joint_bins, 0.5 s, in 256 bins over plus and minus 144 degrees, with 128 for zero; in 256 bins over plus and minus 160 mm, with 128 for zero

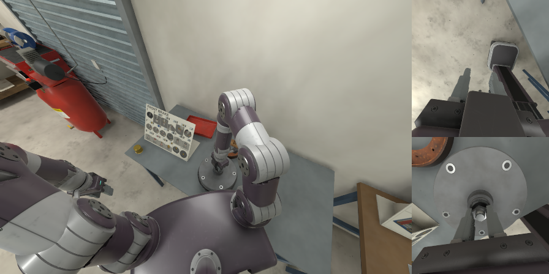R joints -3 24 42 114 6 0 -112, 321 -174 165, 0 0 -100, -94 -33 0, 26. L joints 40 4 21 127 1 26 -44, 265 362 318, 1 0 -100, -6 -100 0, 40. Torso joints 919. Base. Camera 13 -17 925, 57 -15 -81, -25 -97 0

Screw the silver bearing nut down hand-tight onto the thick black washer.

128 126 131 126 148 129 161 30 128 128 128 128 128 128 128 109 128 128 128 128
